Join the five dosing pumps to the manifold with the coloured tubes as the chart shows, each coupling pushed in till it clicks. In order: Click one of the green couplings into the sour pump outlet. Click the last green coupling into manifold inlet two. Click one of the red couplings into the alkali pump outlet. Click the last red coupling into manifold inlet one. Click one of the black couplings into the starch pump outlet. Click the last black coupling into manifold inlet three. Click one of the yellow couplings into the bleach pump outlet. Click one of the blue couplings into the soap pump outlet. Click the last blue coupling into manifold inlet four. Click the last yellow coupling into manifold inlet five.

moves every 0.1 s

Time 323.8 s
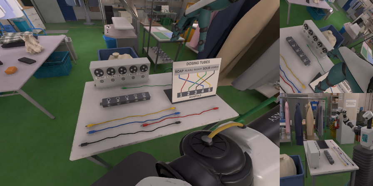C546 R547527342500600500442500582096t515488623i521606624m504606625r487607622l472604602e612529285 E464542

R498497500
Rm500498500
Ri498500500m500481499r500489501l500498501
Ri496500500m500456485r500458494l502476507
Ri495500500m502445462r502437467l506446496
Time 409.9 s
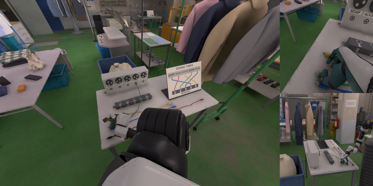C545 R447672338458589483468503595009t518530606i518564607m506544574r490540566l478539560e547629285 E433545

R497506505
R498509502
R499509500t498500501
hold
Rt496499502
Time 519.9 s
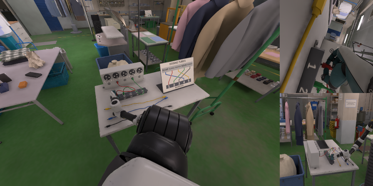C545 R452660406534538586408493539001t517535606i518557608m507545562r490543556l478542551e521627310 E433545

hold
hold
R503507497
R503509495
R504510494
R507510495
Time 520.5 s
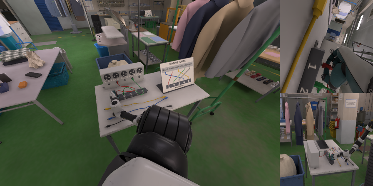C545 R452660406533538586408493539001t516536606i518558608m507545562r490543556l478542551e521627310 E433545

R508510497
R507510499499501499500
R505510500
R502511501
R500511500
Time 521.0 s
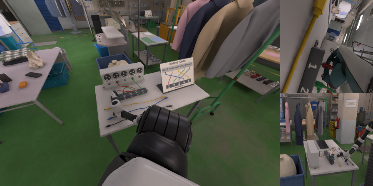C545 R453660407534538586408492539000t516536606i518558608m507545562r490543556l478542551e521627311 E433545

R499510498
R501509497
R504509497
R505506497
R505506496
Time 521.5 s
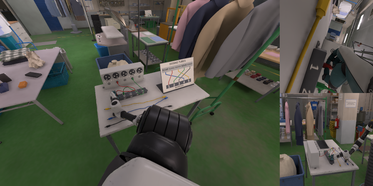C545 R452661406534538586408493539000t516537605i518558608m507545562r490543556l478542551e521627310 E433545

hold
hold
R501499499
R502500499
R501500500
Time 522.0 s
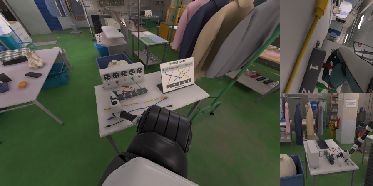C545 R452661406534539586408493540000t517536606i518558608m507545562r490543556l478542551e521627310 E433545

R501498500
R501498500
hold
hold
Rt501512494i502487493
Rt499500500i500499500
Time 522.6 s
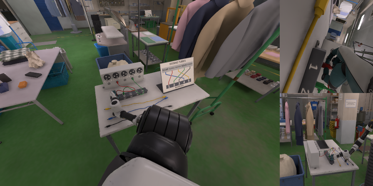C545 R452660407534538586408493540001t518536606i523558609m507545562r490543556l478542551e520627310 E433545

Rt500498500i499501500
Rt499496501i495503499
Rt500491501i498509499m500499503r500499502l500499501
Rt500490501i498509499m500498507r500498506l501498505
Rt500495500m500499508r500499504l500499503
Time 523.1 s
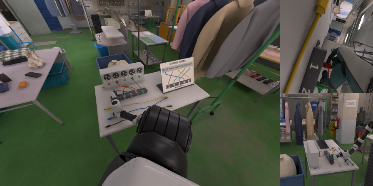C545 R453661406535539586408494540015t517526607i517568608m507544567r490542560l478541554e520627310 E433545

Ri499501500m500499507r500497504l501498505
Ri500499500m500500505r500498504l500500503
R499498499r500499505
Rm499500503l500500502
Rm499500503
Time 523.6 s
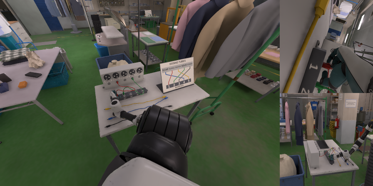C545 R452661406534538586408494540014t517526607i517568608m506543573r490540566l478540558e520627310 E433545

R499497497m499501503
R497494492m500501503l501500501
R495487486
R492478479m500500499l501499501
R491469475m500500499
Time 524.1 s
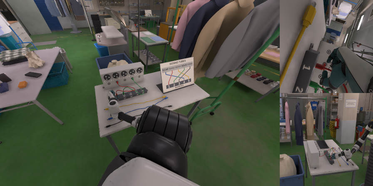C545 R450654400534539586408494539015t517526607i517568608m506544575r490540566l479539559e521628307 E433545

R491465475
R493471481
R496485490
hold
hold
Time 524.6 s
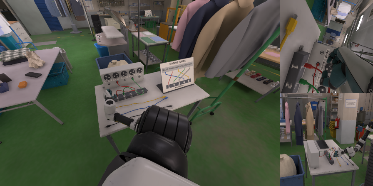C545 R447645394534539586408494540015t517526607i517568608m506544575r490540566l479539560e521630304 E433545

hold
hold
R499498499
R498498499
hold
hold
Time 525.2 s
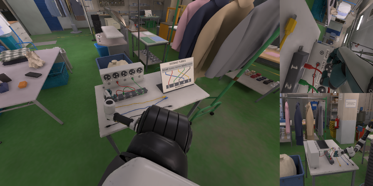C545 R447645394534538586408494540015t517526607i517568608m506544575r490540566l479539560e520630304 E433545

hold
R499500487496501507500
R499502474491501513500
R499503465486502518500
R499503463484503521500
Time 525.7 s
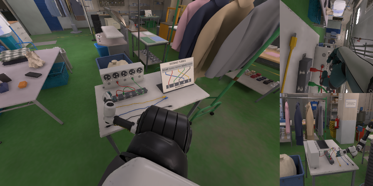C545 R446647383526557578412481544015t517526607i517568608m506544575r490540566l479539560e523631299 E433545

R500505462482504522500
R502505465481505520500
R502505467481505519500
R503506469480505519500
R504507470480506518500
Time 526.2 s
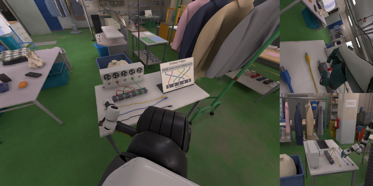C545 R446652364505586551426469560015t517526607i517568608m506544575r490540566l479539560e531633291 E433545

R504506470479507517500
R504506470478507517500
R504507471478508516500
R504507472478508515500
R504507472477508514500
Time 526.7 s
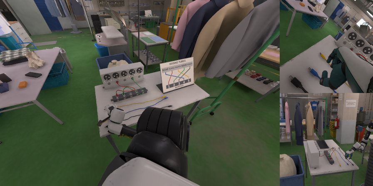C545 R448657348481597515445477580015t517526607i517568608m506544575r490540566l479539560e540631287 E433545

R504508472477509513500
R504510472476509512500
R504512472476509511500
R504513475478509509500
R502516483485506506500
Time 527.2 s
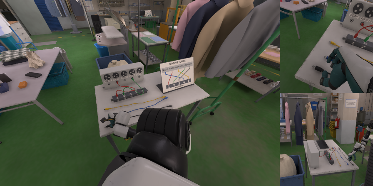C545 R449663333461590481462503593015t517526607i517568608m506544575r490540566l479539560e549628284 E433545

R500518492493503503500
R499512497
hold
hold
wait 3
R499500500
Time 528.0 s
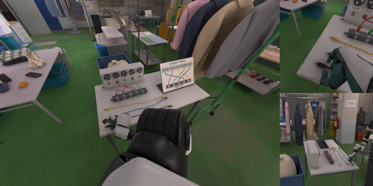C545 R449667331459589479463506593015t517526607i517568608m506544575r490540566l479539560e550628282 E433545

hold
hold
hold
R489503500
R481507501
R484510500
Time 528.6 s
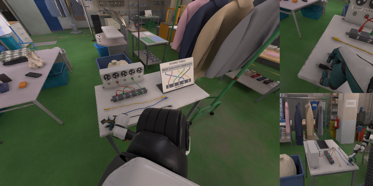C545 R445669332459589479463506593015t517526607i517568608m506544575r490540566l479539560e545631280 E433545

R493512500
R499510500
R500506500
R500502499
hold
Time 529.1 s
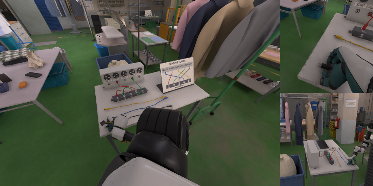C545 R444674332459589479463506593015t517526607i517568608m506544575r490540566l479539560e543631279 E433545

hold
R499500499499500499500i500499500
Rt500505500i500495500
hold
Ri500495500
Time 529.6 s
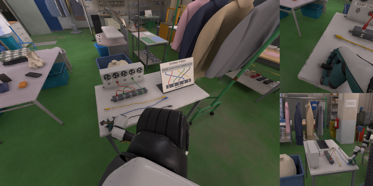C545 R444674332460589478463506593010t517529607i518565608m506544575r490540566l479539560e543632279 E433545

Ri500495500
Rt500501500i500495500
Rt500502500i500495500
Rt500503500i500495500
Rt501503498i501497498m500500499
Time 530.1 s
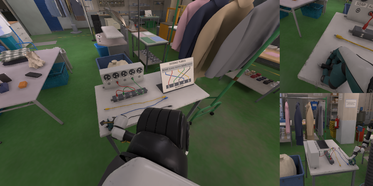C545 R444674332460589478463507593004t517532607i518559608m506544574r490540566l479539560e542632279 E433545

Rt502511493i503489493m500500497r500500497l500500498
Rt503519488i504482488
R499498500t502516491i502485491m500500497r500500497l501500497
R499494500t501513494i500488495m500500497r500500497l501501497
R499490499t501510496i501491497m500500497r500500497
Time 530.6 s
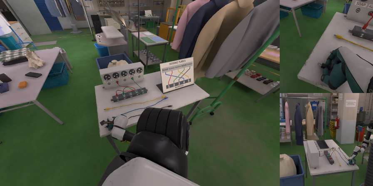C545 R444674332460589478463507593002t518534606i518557606m506544570r490540563l479539556e543631280 E433545

R499485499t501510495m500500497r500500497l500500498
R499480499i502491495m500500497r500500497l500500498
R499475499
R499473499m500500497r500501497l500501498
R499481500
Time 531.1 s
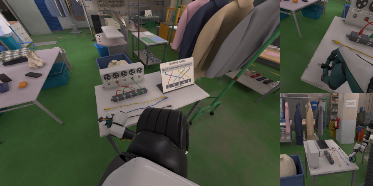C545 R444663332460589478463507593002t518533607i519558608m506544566r490540559l479540553e544631282 E433545

Rm500500497l500501498
hold
Rm500501498r500501499l500501499
R498498500
R493491505499505501500
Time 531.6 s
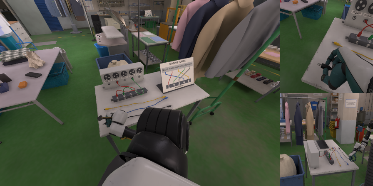C545 R444661332460589478464507593003t518533607i519558607m506545562r490541556l478541551e544631283 E433545

R486482512498511502500r499502499
R479472519497517504500
R475465525496521505500
R474459529495525506500
R476456531495527506500t501511493i501490494
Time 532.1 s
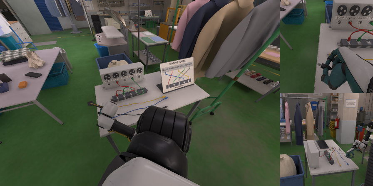C545 R432644345446583489499512599003t518533607i519558607m506545562r490543556l478542551e527634289 E433545

R482454534497527505500t502514492i502488493
R489454536498527503500t502516490i503486491
R497453537500528502500t502518489i503484490
R503453537501527501500t503520488i504482488
R507454536502526501500t503522486i504480486
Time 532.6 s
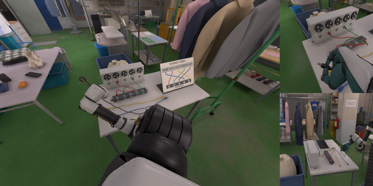C545 R430620366442580516545515588002t518534606i519558608m506545562r490543556l478542551e502629302 E433545

R509457535502525501500
R509463529502522501500
R508470523502517500500t502519488i504481487
R507478516501513500500t501515491i503485490m500501499r500501499l500501499
R505483511501509501500t501511494i502488493
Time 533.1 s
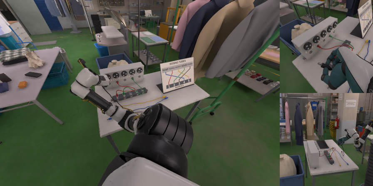C545 R435604380449578536571515569002t518535606i519558608m506545562r490544555l478542550e489620314 E433545

R503489505501505501500t501509495i502490494
Ri502490494
Rm500500501
R500498498
hold
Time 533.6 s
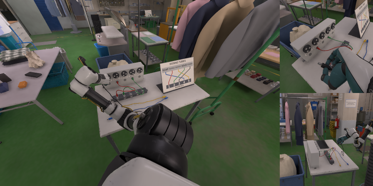C545 R435603381450578538573515567002t518534606i518558608m506546562r490544555l478543550e488618315 E433545

hold
R501498498
hold
R501497498
hold
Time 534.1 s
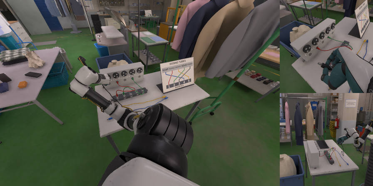C545 R435603381450578538573515567002t518534606i518558608m506546562r490544555l478543550e488618315 E433545

hold
hold
R497510500500496497500
R492524502499492494500
R488540504498487491500t500509496r500499501l501499501
R486549506498483490500
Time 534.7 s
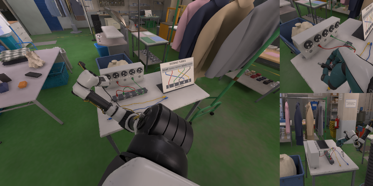C545 R432613382453582531566510574003t518534606i518558608m506546562r490544555l478542550e491620313 E433545

R485555506498480491500t501511494i503488492
R485558505498479491500t501514493i503486491
R487559504498478492500t502516491i504484489
R488560503498478493500t501518489i504482487
R489559503499478495500t502520488i505480485
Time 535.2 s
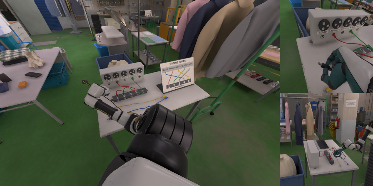C545 R425644385459591510535506594002t518534606i518558608m506546562r490543556l478542551e498624310 E433545

R490557502499479497500t502521487i505480484
R493550501499483499500t502523487i505478484
R496541499500487500500
R498531498501492501500
R500523499
